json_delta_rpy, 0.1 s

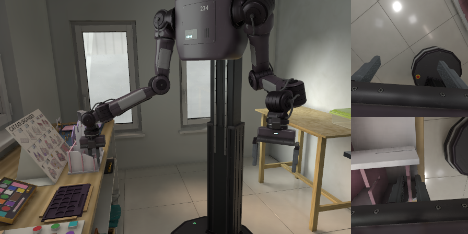R 414 -411 785, 0 0 -100, -76 65 0, 20. L 245 370 903, 17 3 -99, 17 -99 0, 110. Base. Camera 1045 625 1251, -75 -62 -22, -64 77 -3

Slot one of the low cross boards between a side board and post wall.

{"right": {"grip": 0.24}}
